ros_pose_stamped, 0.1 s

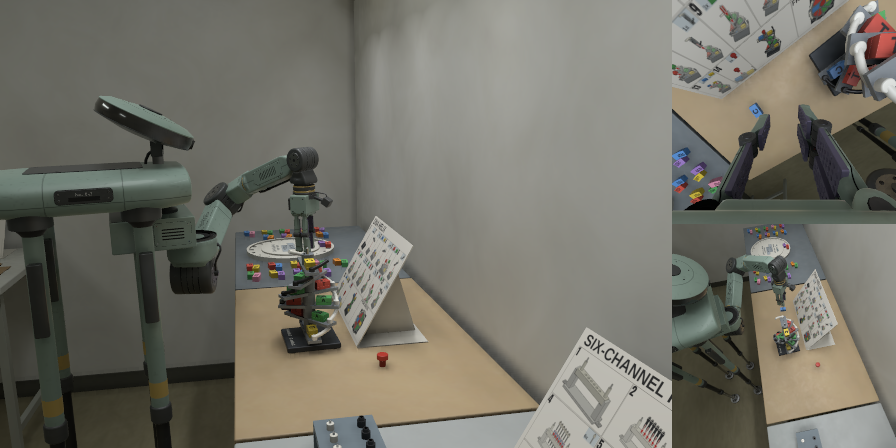R 554 22 1075, 1 -2 -100, -72 -69 0, 35. Base. Camera 42 -1591 1478, 34 92 -20, 93 -35 -2
pose: {position: {x: 0.5537, y: 0.0217, z: 1.0749}, orientation: {x: 0.919, y: -0.393, z: 0.010, w: 0.006}}
gripper: {position: 0.0353}
base: {forward: 0.0000, left: 0.0000, turn_left: 0.000}

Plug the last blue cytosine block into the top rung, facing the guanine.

pose: {position: {x: 0.5641, y: 0.0557, z: 1.0299}, orientation: {x: 0.951, y: -0.307, z: -0.023, w: -0.010}}
base: {forward: 0.0000, left: 0.0001, turn_left: 0.000}
